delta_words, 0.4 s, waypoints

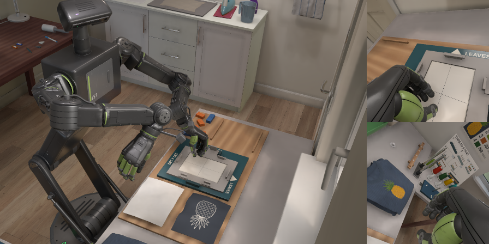R -118 911 970, -19 98 10, -51 -1 -86, 27, tips 16 27 123, 21 68 125, 4 70 125, -12 72 122, -27 74 109. L 114 1088 1294, -4 96 -28, -93 -14 -35, 12, tips 16 -34 124, 21 -60 125, 4 -60 125, -12 -61 122, -27 -63 109. Base. Camera 1181, 3 58 81, 100 -5 0

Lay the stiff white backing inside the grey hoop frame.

R left 15 down 34 away 11 tipaway 6 cw 32 tipleft 5 open 7t499495501i500503501m500501501r500500500l500500500 L left 56 near 74 cw 25 tipright 12 close 1t500500500i501500500m500500500r500500500l499500500 B500500500
